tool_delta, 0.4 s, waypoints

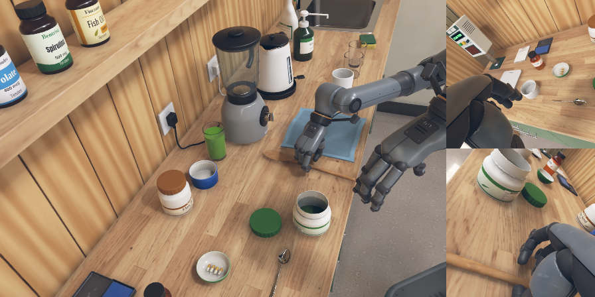R 185 795 812, 0 100 0, -73 1 -68, 15, tips 17 25 107, 26 68 109, 6 44 75, -13 40 67. L 244 486 440, 0 100 0, 94 0 35, 96, tips 17 13 122, 29 -106 123, 6 -107 125, -18 -107 121. Camera 1721, -7 65 76, 99 11 0

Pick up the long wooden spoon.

R501500520500500500501t500500500i500500500m500500500r500500500 L500500500
